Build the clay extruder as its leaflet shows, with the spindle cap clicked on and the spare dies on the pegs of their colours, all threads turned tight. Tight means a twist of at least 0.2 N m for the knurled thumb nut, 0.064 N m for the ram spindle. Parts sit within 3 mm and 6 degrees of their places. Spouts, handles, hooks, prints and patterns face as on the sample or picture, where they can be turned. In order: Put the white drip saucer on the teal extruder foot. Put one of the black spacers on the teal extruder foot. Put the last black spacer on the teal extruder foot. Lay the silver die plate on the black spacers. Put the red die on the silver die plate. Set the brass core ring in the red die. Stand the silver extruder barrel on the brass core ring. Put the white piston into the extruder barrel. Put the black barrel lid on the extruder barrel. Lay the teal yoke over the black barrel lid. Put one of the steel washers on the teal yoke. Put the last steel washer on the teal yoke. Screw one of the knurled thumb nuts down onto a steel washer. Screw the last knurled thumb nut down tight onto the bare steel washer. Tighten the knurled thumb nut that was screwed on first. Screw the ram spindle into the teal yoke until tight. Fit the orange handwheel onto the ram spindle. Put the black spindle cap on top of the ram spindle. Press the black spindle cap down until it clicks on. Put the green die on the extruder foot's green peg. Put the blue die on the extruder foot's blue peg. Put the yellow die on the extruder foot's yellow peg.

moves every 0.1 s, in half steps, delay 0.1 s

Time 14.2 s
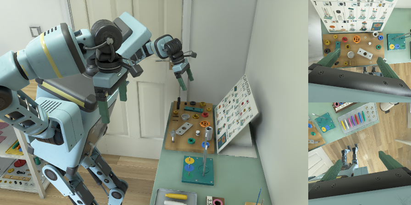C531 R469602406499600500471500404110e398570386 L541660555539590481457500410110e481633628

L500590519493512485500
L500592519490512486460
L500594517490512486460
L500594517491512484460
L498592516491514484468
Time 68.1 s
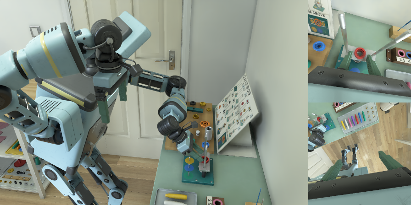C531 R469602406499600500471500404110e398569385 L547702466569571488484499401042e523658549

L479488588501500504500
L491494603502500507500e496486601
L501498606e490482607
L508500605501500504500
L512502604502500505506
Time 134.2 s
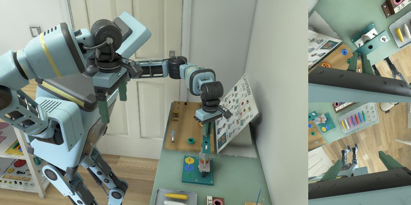C531 R469602406499600500471500404110e398570385 L553678474500600500414500449014e526629546

hold
hold
L500508500
L500514500
L500516500
L500512500
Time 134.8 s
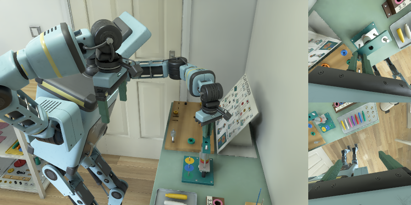C531 R469602406499600500471500404110e398570385 L553680474500600500414500449014e526630546

hold
L500502500
hold
hold
L500502500500500500510
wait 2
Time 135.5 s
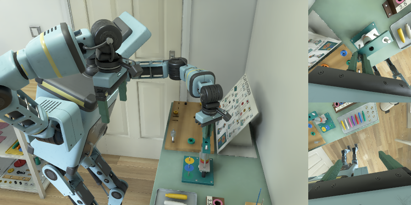C531 R469602406499600500471500404110e398570385 L553681474500600500414500449015e526631546

hold
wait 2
L500480500
L499460504
L495454521
L488466547500502500500
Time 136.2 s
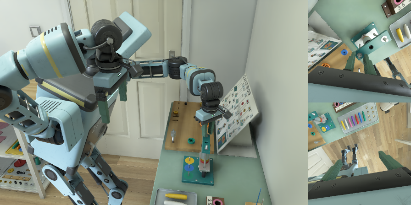C531 R469602406499600500471500404110e398570385 L553677474500600500414500449024e526629546

L481486578500504500500
L476502598500504500500
L475516608499504502500
L473522607499506502500
L473528605
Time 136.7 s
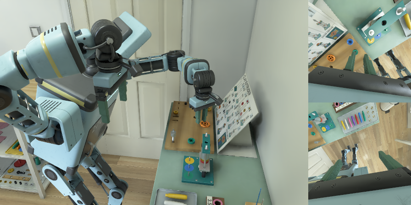C531 R469602406499600500471500404110e398570385 L548674495500600500412500452024e525629568

L473532605502504501515e467510601
L474534603502506501500e459510598
L475534601e453518596
L472540603500504500500e449524590
L472542603502504501500e441520587
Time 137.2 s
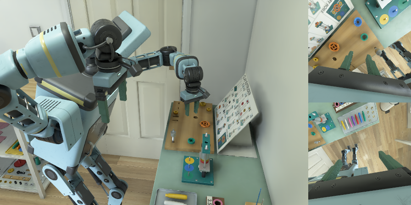C531 R469602406500600500471500404110e398569385 L542681520501600500410500456039e515633596

L475538599500506500500
L476540598499506502500
L474548599501504503500
L474548597502504501500
L477550596500504500500
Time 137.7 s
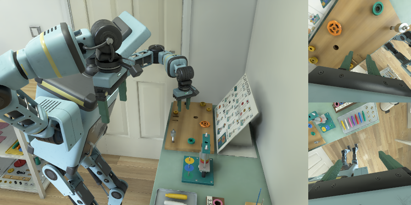C531 R469602406499600500471500404110e398569385 L534694550500600500408500460039e497638618

L477552594500504500500
L477554589500506500500
L479556577
L487546555500502500500
L493532531500502500500
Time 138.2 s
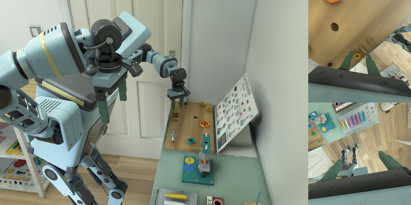C531 R469602406499600500471500404110e398569385 L528708574500600500407500464039e477639630

L497518514
hold
hold
hold
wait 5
L500516500
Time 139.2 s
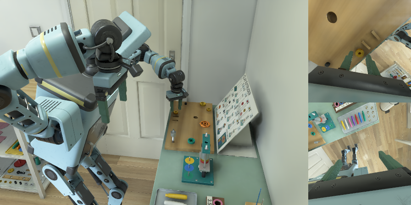C531 R469602406499600500471500404110e398569385 L527713578500600500406500465039e474639632

L501532498
L500534500
L500522500
L500510500
hold
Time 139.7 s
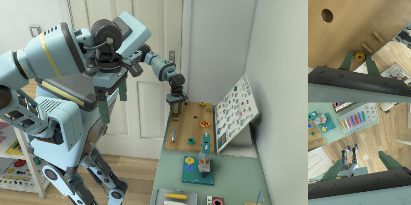C531 R469602406499600500471500404110e398569385 L527719578500600500406500465039e476640631

L500500500
L500500500500500500461
hold
hold
hold
hold
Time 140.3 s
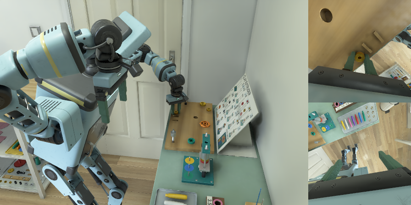C531 R469602406499600500471500404110e398569385 L527719578500600500406500465027e476640631

hold
L501476496500492500500
L502452488500484500500
L507434468500474500500
L511430451502466501500
L516432436502464501500
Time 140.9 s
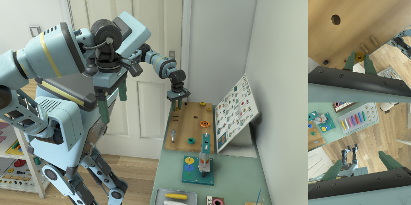C531 R469602406499600500471500404110e398569385 L528708573500600500413500451027e477639631

L519438428500462500500e560492468
L521444423500462500500
L522448421500462500500
L521452416500462500500
L520456414500462500500
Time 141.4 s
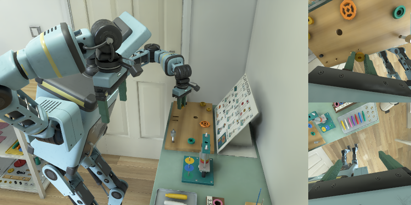C531 R469602406499600500471500404110e398570386 L533693553500600501435500424027e492638621

L520458414500462500500
L522462414500462500500
L522462412498462499500
L522464412498462499500e551476427
L523466411500462500500
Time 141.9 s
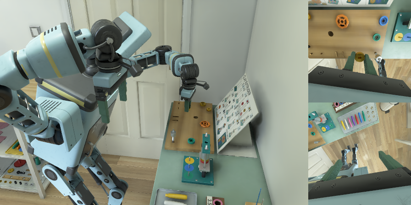C531 R469602406499600500471500404110e398570386 L539682530500600500465500406027e510635604

L524468409500462500500
L522474408500462500500
L523474411499462497500
L524476409499462497500
L522478408500462500500
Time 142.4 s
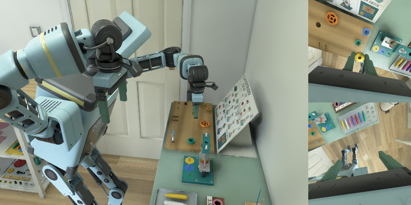C531 R469602406499600500471500404110e398569385 L544675508500600500496500400027e521629582

L523482406500462500500
L525488407500462500500
L523496411499464497500
L520506418499468497500
L514514441500476500500
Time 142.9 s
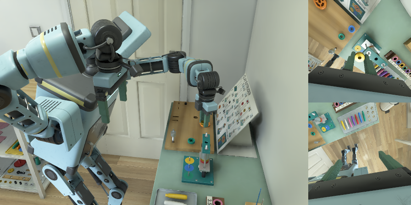C531 R469602406499600500471500404110e398569385 L551671481500600500534500406027e526626556

L509518467500484500500
L504512489
hold
L499500502500500500500
hold
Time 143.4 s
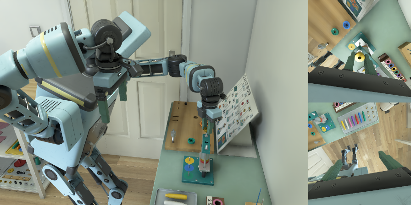C531 R469602406499600500471500404110e398569385 L552674475500600500543500410027e525627547

hold
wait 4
L500504500
L500508500
L500510500
L500510500
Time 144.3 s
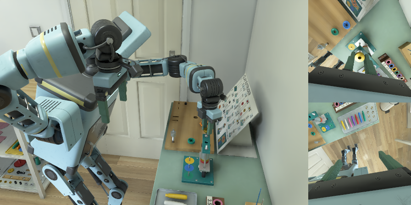C531 R469602406499600500471500404110e398569385 L552675475499600500543500410027e525628547

L500512500
L500512500
hold
L500502500
hold
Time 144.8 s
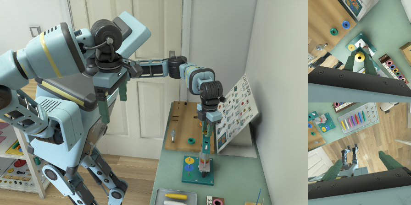C531 R469602406499600500471500404110e398569385 L552678475500600500543500410027e526629547

hold
L500506500
L500514500
L500512500
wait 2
L500504500500542500500
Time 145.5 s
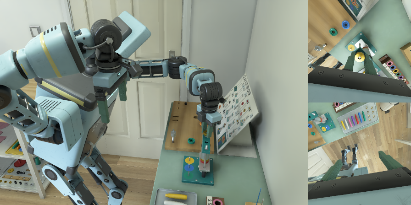C531 R469602406499600500471500404110e398569385 L552679475500600500543500410027e526630547

L500504500500584500500e501496498
L500504500500604500500
L500504500500606500500
L500504500500606500500
L501504498500606500500
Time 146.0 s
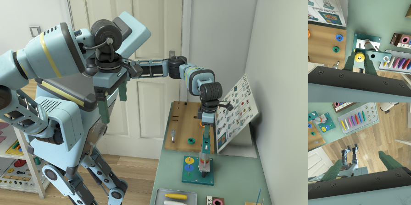C531 R469602406499600500471500404110e398569385 L552679475500600500467500405027e526630547

L501504498500606500500
L501504498500606500500
L501504498499606502500
L501504498499606502500
L501504498498606499500
